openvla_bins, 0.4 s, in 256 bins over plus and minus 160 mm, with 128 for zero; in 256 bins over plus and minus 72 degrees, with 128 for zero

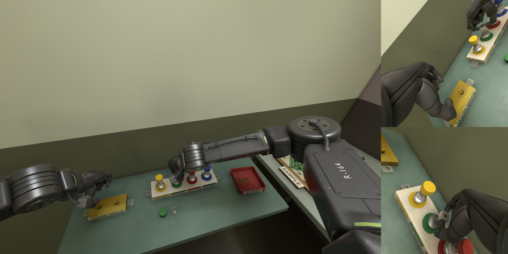R -56 194 594, 0 82 57, -62 -45 65, 9, tips 15 24 90, 15 53 91, 5 37 54, -8 35 48, -18 35 44. L -273 210 469, 0 83 56, -14 56 -82, 24, tips 13 -14 91, 14 -65 92, 5 -37 62, -8 -34 55, -18 -32 50. Base. Camera 1324, 0 -83 -56

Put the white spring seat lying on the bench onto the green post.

128 135 132 128 128 128 0 128 128 128 128 128 128 128 128 128 128 128 128 128 128 128 128 128 128 128 128 128 77 128 128 128 128 128 128 128 128 128 128 128 128 128 128 128 128 128 128
